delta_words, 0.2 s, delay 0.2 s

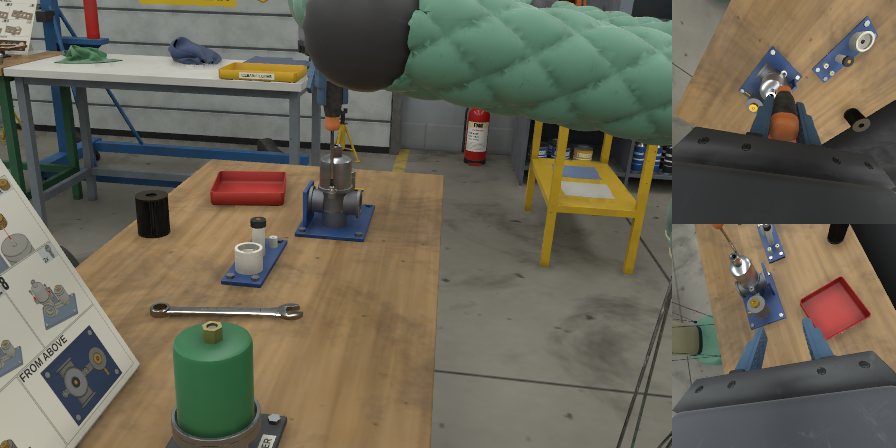R -19 242 1414, -19 75 -63, -96 0 29, 50. L -1 214 1152, 0 100 0, -93 0 -36, 29. Camera 467, 1 36 93, 100 -2 0

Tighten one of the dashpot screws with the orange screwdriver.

R right 1 up 1 L left 2 up 4 near 1 ccw 33 close 29
